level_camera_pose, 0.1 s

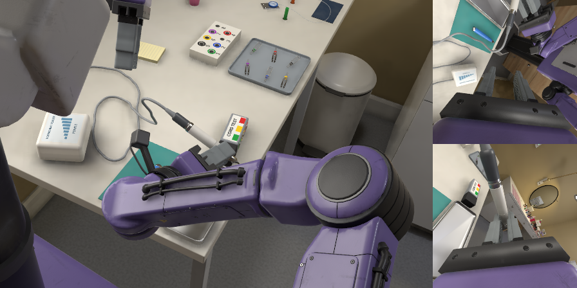R 73 649 601, 64 20 74, 38 -92 -7, 16. L -98 537 694, -7 82 -57, -4 -57 -82, 40. Camera 801, 7 72 69, 100 -10 0
R518662400564520574538408493016 L476634424493582443496443418040

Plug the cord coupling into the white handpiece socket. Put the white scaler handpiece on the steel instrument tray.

R517665399567537564552414496000 L471632425493582443496443418040
